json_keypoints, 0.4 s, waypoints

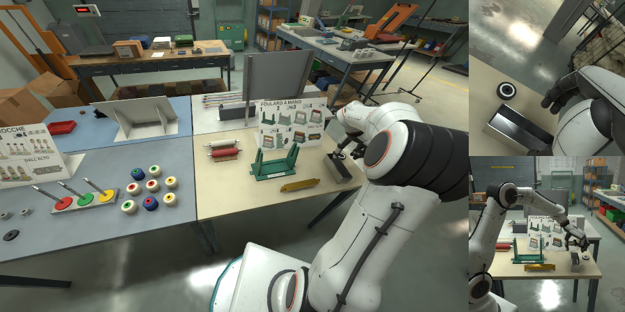R 701 -181 958, 0 1 -100, 42 -91 -1, 78, tips 22 17 177, 33 116 178, 9 116 178, -14 57 94, -30 55 85. Base. Camera 17 181 1542, 63 22 -74, 32 -95 0
{"arm": {"points": [701.0, -182.3, 1077.6, 680.3, -136.0, 958.3, 721.1, -225.3, 957.0], "thumb": [21.6, 16.6, 176.5], "index": [33.4, 116.0, 178.0], "middle": [8.6, 116.1, 178.0], "ring": [-14.0, 56.8, 94.1], "little": [-30.5, 55.0, 84.7]}, "base": [0.0, 0.0, 0.000]}

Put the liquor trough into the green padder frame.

{"arm": {"points": [703.1, -181.8, 1057.7, 683.1, -135.7, 938.1, 722.4, -226.0, 937.3], "thumb": [21.7, 16.2, 176.5], "index": [33.4, 116.3, 178.0], "middle": [8.6, 116.3, 178.0], "ring": [-14.3, 56.9, 94.6], "little": [-30.3, 54.8, 84.6]}, "base": [0.0, -0.2, 0.000]}
